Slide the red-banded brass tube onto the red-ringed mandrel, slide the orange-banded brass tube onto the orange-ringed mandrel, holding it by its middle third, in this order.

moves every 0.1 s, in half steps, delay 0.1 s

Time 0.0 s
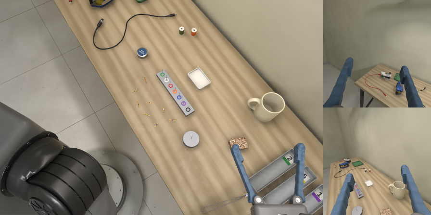C567 R563641285502507600600490499124e494683205 L337604434545507589589505455124e286672341

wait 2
R498498506502498501500
R494498510503496503500
R487496521506492505500e505502504
R482492530509490508500e506502505
R476490540514486512500e508502507
R471486549515482516500e509504511
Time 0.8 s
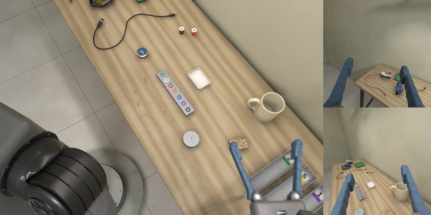C567 R561640288498504600600493502124e495683206 L337604434545507589589505455124e286672341

R465484555518478519500e512504513
R457480561520474523500e515506516
R453476565524472527500e515506519
R449472570526468531500e517508520
R445470572527466537500e517508523
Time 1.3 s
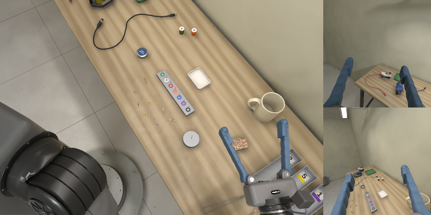C567 R554636299483490598598506518124e498684209 L337604434545507589589505455124e286672341

R444468573527464542500e519508524
R444466573526462549500e519508527
R444464573526460555500e520508528
R447464573525458562500e522508530
R451466574523456568500e521508531
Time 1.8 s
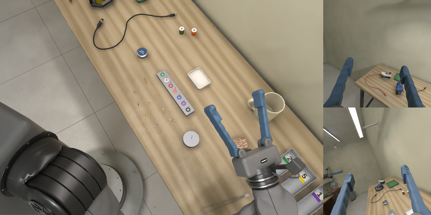C567 R543630313467465588585528544124e502686214 L337604434545507589589505455124e286672341

R455472575521454574500e522508533
R461480578515452580500e521508534
R467490583511450584500e521508534
R473502588505448589500e522506535
R475518595496448595500e521504534
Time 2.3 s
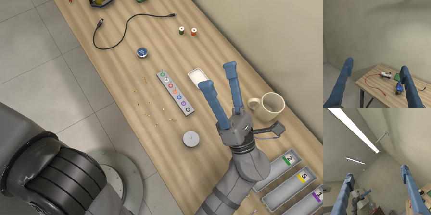C567 R534625330467435569539557572124e506687221 L337604434545507589589505455124e286672341

R476536604488446599500e521504531
R472558614480444602500e519504530
R464582623473442604500e521502531
R451608629464442604500e521500531
R434634631456440605500e520498528
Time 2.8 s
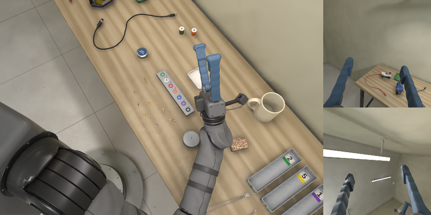C567 R530634349487427567475568569124e510688228 L337604434545507589589505455124e286672341

R412658628446438604500e520496526
R386682621437438602500e521496524
R358700607430438598500e523494525
R328710594422438589500e526492531
R297708580416436572500e534490543
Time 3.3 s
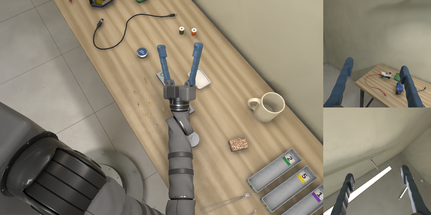C567 R511665373499451587414545524124e514688233 L337604434545507589589505455124e286672341

R273686565414432544500e545484561
R272648548419430511500e555478577
R291608530432430480500
R311588510448432462500
R342564495466434451500e556462603
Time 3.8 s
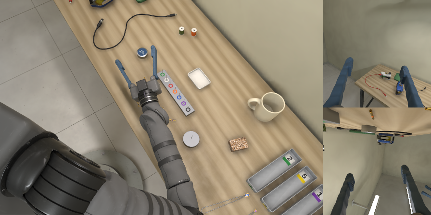C567 R471695384464502593410527464124e522685246 L337603434545507589589505455124e286672341

R373542484479436442500e564448606
R404538467481434433500e565438599
R429538454484432427500e560432592
R457542443484434427500
R480542435485434426500
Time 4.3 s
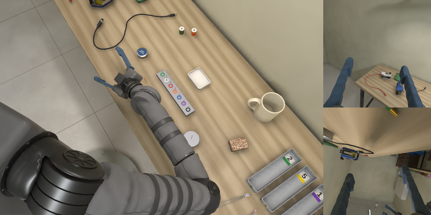C567 R449705380437536568449546428124e533675264 L337604434545507589589505455124e286672341

R504540429485436426500
R526536427487438427500
R546532429487440430500
R561526431487442433500
R574518434487444436500
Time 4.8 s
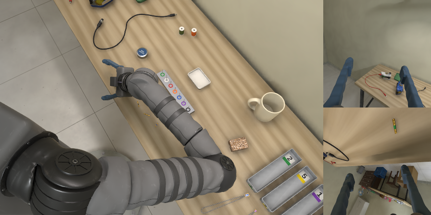C567 R450713366441571537505549413124e540662276 L337604434545507589589505455124e286672341

R587512440489446437500
R615506444489448434500e530416539
R640498452490448430500e532408536 L504498498
R501502498498496499500
hold
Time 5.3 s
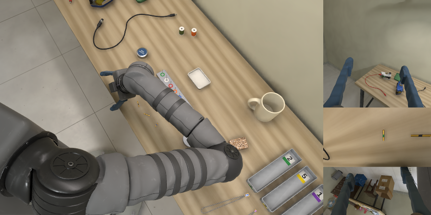C567 R452715358447581525525543414122e542659278 L336604434545507589589505454124e286672341

R498502499501494496500 L504500498
R497500500502494494497 L502500501
R497498503
R500496503
R500484503
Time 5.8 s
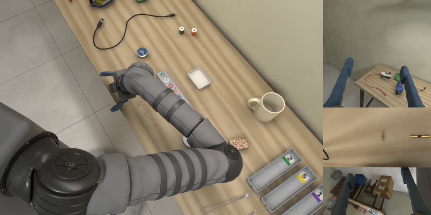C567 R452716357447581524527543414124e541659279 L337604434545507589589505455124e286672341

R502468504501498498460
R507442501500496494460
R517424499501492487460 L500500500
R530432489500484476460
R549454484498478466460
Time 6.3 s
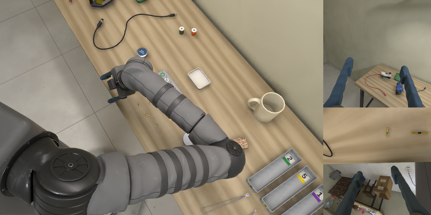C567 R454706357451584523533542415048e544653282 L337604434545507589589505455124e286672341

R568476480496472459471
R585488476496470456500
R597500471494468455500
R604506469493468457500
R604514469490466457500
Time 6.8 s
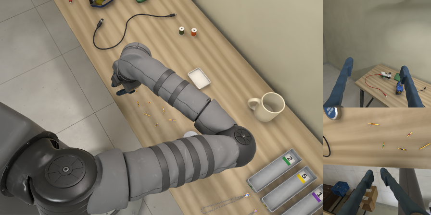C567 R467703353470594515555530422019e547642285 L337604434545507589589505455124e286672341

R600520471490466457500
R592528474487466457500
R578532478487468460500
R560534483488476468500
R540532487490482478500
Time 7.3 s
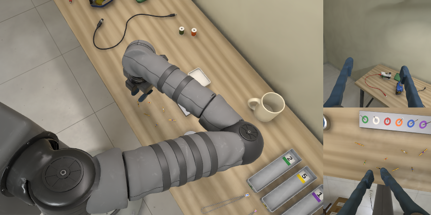C567 R486708348496600503577505437019e547637287 L337604434545507589589505455124e286672341

R522522493
hold
hold
hold
hold
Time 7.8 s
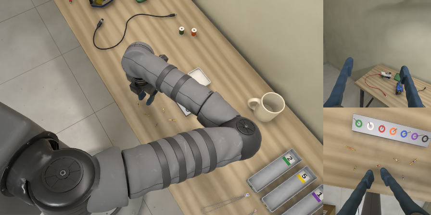C567 R489711347502600500580499440019e547638288 L337604434545507589589505455124e286672341

R504510501500486500500
R507520501500472500500
R509528502500460500500
R507530501500456500500
R506526502500454500500
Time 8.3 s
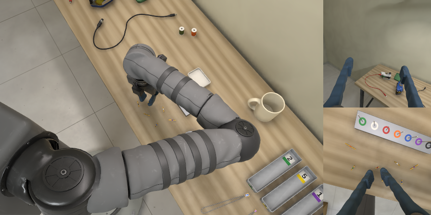C567 R490714347501600500589499454019e546640287 L337604434545507589589505455124e286672341

R504522501500456500500
R503514503500466500500
R502508501
hold
hold
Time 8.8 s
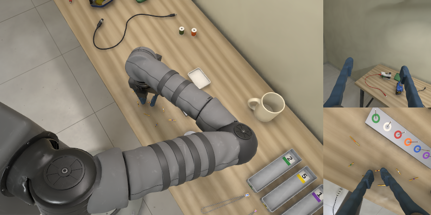C567 R490717347501600500596499474019e546643286 L337604434545507589589505455124e286672341

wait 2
R500502500
R500504500
R500508500
R500510500
R500510500
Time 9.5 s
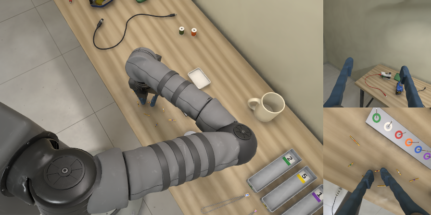C567 R490718347501600500596499474019e546643286 L337604434545507589589505455124e286672341

R500510500
R500510500
R500510500
R500510500
R500510500
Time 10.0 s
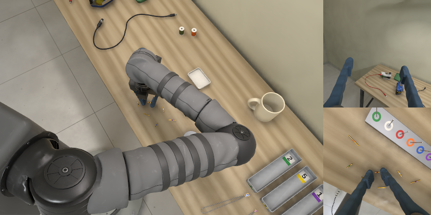C567 R490720347501600501597499474019e546644286 L337604434545507589589505455124e286672341

R500510500
R500510500
R500500500
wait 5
R501504496500502500500
R502506491499502502491
R501508490
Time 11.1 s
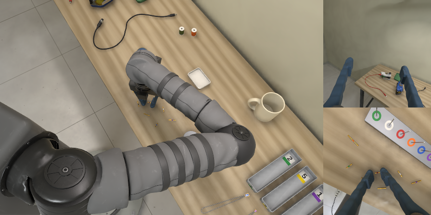C567 R490720347501600501596499473019e546645286 L337604434545507589589505455124e286672341

R501508490499502502500
hold
hold
hold
hold
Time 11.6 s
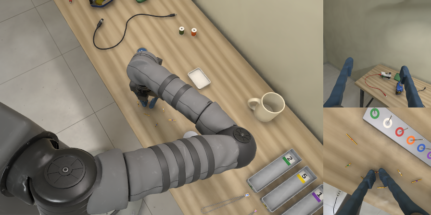C567 R490721346500600501596500472009e546645285 L337604434545507589589505455124e286672341

hold
R501496498
R502484504
R503462521500508500500
R506444545500518500500
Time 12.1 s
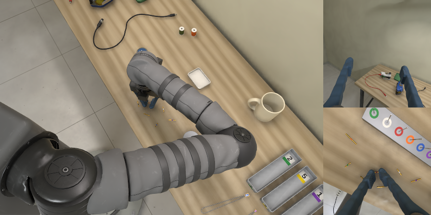C567 R490719347500600500596500472010e546644285 L337603434545507589589505455124e286672341

R512444577500528500500
R517454602500536500500
R522472618500538500500
R524490622500538500500
R521508603500530500500
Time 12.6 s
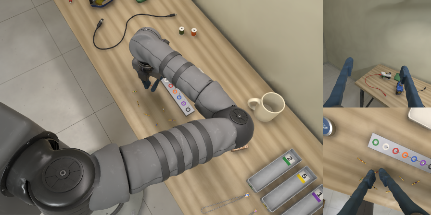C567 R494711365500600500588500452010e543639298 L337604434545507589589505455124e286672341

R518520582501522498500
R513524552
R509522529
hold
hold
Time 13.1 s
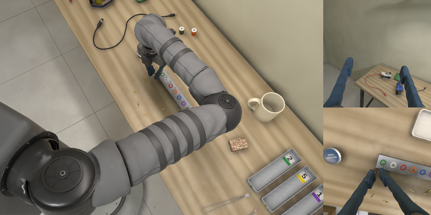C567 R496715376501600500583499444010e539640305 L337604434545507589589505455124e286672341

hold
hold
R503506505
R506512508
R505514510
R503512505
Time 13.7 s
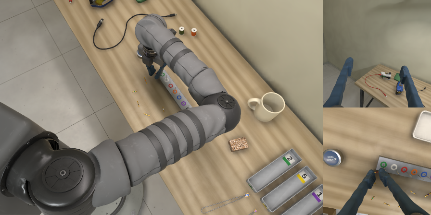C567 R497716377501600500583499444010e538641305 L337604434545507589589505455124e286672341

hold
R502504501
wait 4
R500500500500500500506
hold
hold
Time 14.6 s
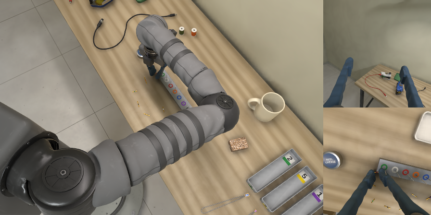C567 R497717377501600500583499444010e538642305 L337604434545507589589505455124e286672341

hold
hold
hold
R498498499500498500500
R495492496498496499500
R494488495497488495500
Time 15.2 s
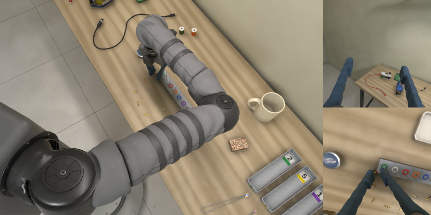C567 R497717377501600500583499444016e538642305 L337604434545507589589505455124e286672341

R495488496495476488500
R497492497493466483500
R500496497492458479500
R501496498489456477497
R500498500487454475500
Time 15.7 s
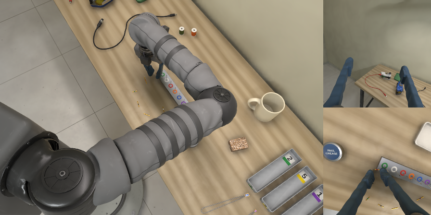C567 R496715376512599497592488463016e536640310 L337604434545507589589505455124e286672341

R500498500484454476500
R500498500483454477500
R503496500483454477500
R503498500482456479500
R503498500480456477500
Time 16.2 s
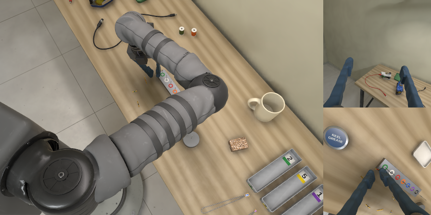C567 R497715376528596493596471494013e531638317 L337604434545507589589505455124e286672341

R503498500479458479500
R502498501476458479500
R502498501475458480500
R503498503473458479500
R502496501472458481500
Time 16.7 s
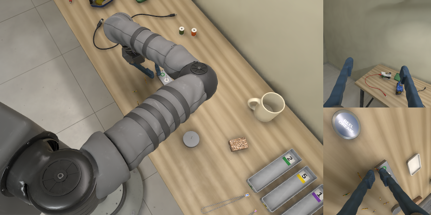C567 R497715376545588488587460529013e524636325 L337604434545507589589505455124e286672341

R502496501472460481500
R503498500469462481500
R502498501469462481500
R503500503466462481500
R503498503466462481500
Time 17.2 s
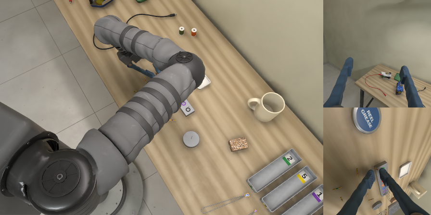C567 R498714376558580485572458556013e517635332 L337604434545507589589505455124e286672341

R503498503465464483500
R502498501466468484500
R502500501472474486500e462492528
R502500501479482490500e470488522
Re481488515
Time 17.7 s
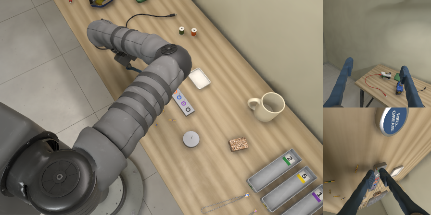C567 R498714377569570482555466576013e509635337 L337604434545507589589505455124e286672341

hold
hold
hold
hold
R503506503495500503496
R505512504490500505500
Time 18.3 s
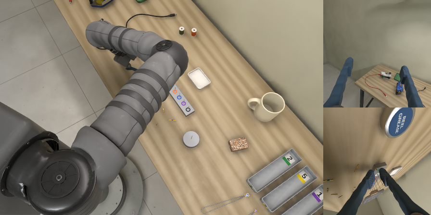C567 R498714377570569481553467578013e508634338 L337604434545507589589505455124e286672341

R505516504490500505500
R503516503
R503512503
R502510501
R502506501
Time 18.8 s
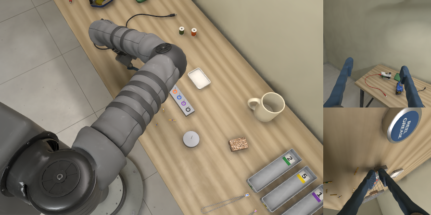C567 R499717378568570478554472580008e507637337 L337604434545507589589505455124e286672341

hold
hold
hold
R500500500500500500492
hold
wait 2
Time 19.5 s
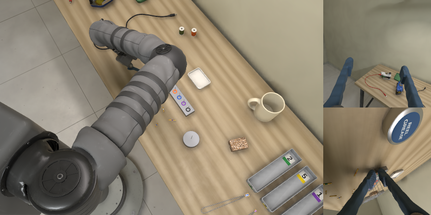C567 R499717378568570478554472580002e507637337 L337604434545507589589505455124e286672341

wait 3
R500498500
R500494500
R498492499
R500492497
hold
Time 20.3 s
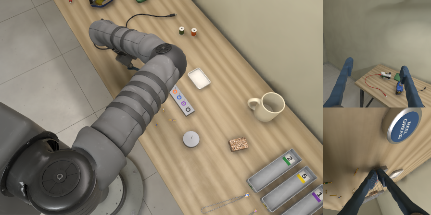C567 R499716378568570479554472580001e508636338 L337604434545507589589505455124e286672341

hold
hold
hold
R494490495503502500500
R491478489507504501500
R492474485520508499500
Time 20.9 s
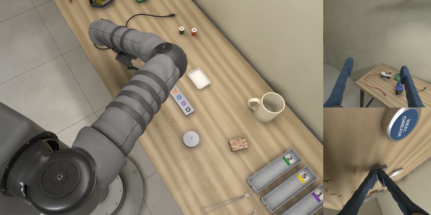C567 R498715377568570479554471579001e508635338 L337604434545507589589505455124e286672341

R496476483531514498500
R499482483541518496500
R500484484545522497500
R502486486547522498500
R505486486548522500500
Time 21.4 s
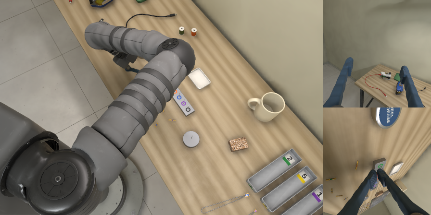C567 R498711374568572488560454565001e514628335 L337604434545507589589505454124e286672341

R506488484547524501500
R509488484548524502500
R510490485547524504500
R510492485547524504500
R510490485547524504500e538492469
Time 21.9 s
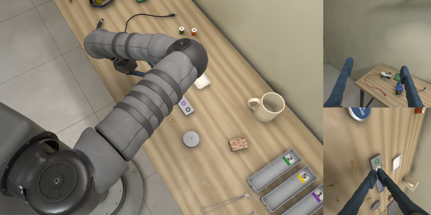C567 R499709371566575503569437535001e521624330 L337604434545507589589505454124e286672341

R513490485547524507500e537494466
R513492485547522510500e540498463
R515492486547522510500e540498460
R515492486546522511500
R516492488546524511500
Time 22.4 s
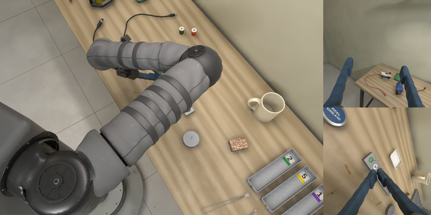C567 R502707368564575516575434506001e528623323 L337604434545507589589505454124e286672341

R516494488546524514500
R516494488546524514500
R518494489546524517500
R516494490545522518500
R516496490544522520500
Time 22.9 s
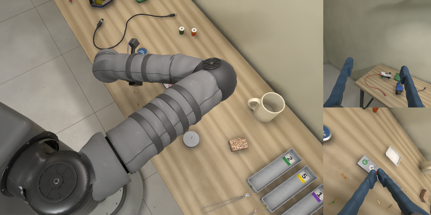C567 R505706366561574529579445475001e536625314 L337604434545507589589505454124e286672341

R515496492544522520500
R515498492543522521500
R515498495544522523500
R514496496544522523500
R515498498543522524500
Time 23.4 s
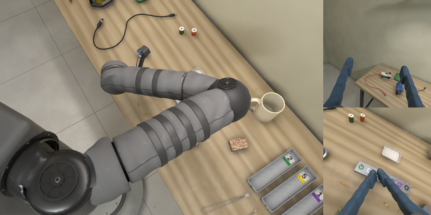C567 R508705365556572541580467450001e542628303 L337604434545507589589505454124e286672341

R514498499543520527500
R514500499540520527500
R514502499533514523500
R516502500524510515500
R513502501
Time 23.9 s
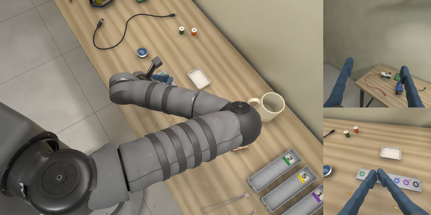C567 R511705364550569553575496434001e547632291 L337604434545507589589505454124e286672341

hold
hold
hold
hold
R500504500
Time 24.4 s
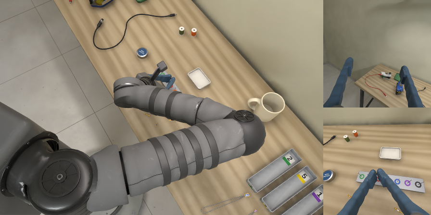C567 R512705365549568555575499433001e547633290 L337604434545507589589505455124e286672341

R500506500500502500500
R500508500
R500508500
hold
R502506501
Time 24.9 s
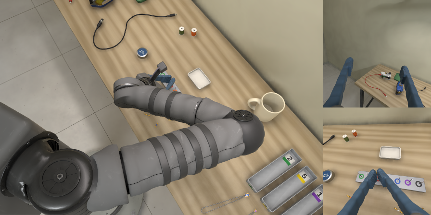C567 R512707365550568554574499433001e547633290 L337604434545507589589505455124e286672341

R499504502
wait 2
R498500499
R501500498
hold
R503500500
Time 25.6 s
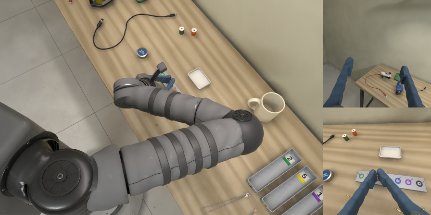C567 R512707365550568554574499433001e547634290 L337604434545507589589505455124e286672341

R503502503
R500502503
R499502502
hold
R497502497
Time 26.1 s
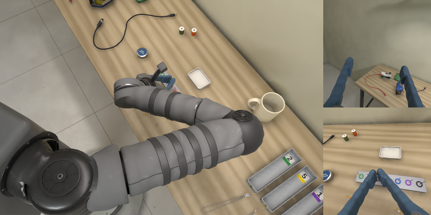C567 R512707365550568554574499433001e547634290 L337604434545507589589505455124e286672341

R500502497
hold
R503500500
R502500501
R502502501
R500502500
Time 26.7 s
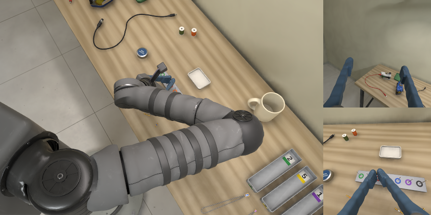C567 R512707365550568554574499433001e547634290 L337604434545507589589505455124e286672341

hold
hold
R500504500
R500508500
R500512500
R500514500
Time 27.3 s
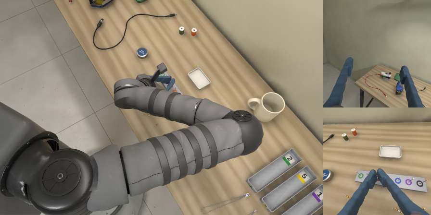C567 R512708365550568554574499433001e547635290 L337604434545507589589505455124e286672341

R500516500
R500518500
R500518500
R500518500
R500518500
